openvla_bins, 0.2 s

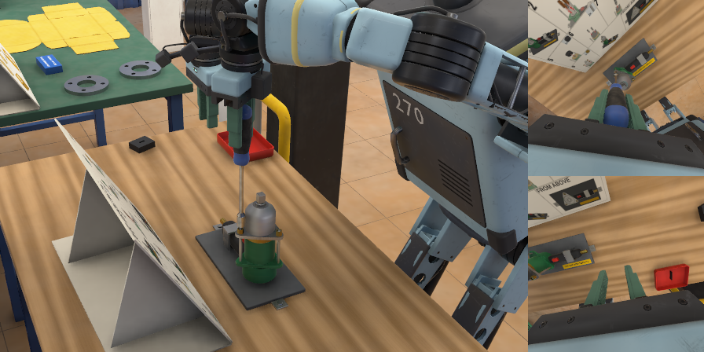R -112 -118 1431, -2 86 51, -45 -46 76, 31. L -37 -67 1152, -3 86 51, 44 -45 78, 29. Base. Camera 849, 2 -86 -51

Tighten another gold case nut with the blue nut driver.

128 128 128 128 128 128 72 128 129 128 129 56 85 0 128 128 128
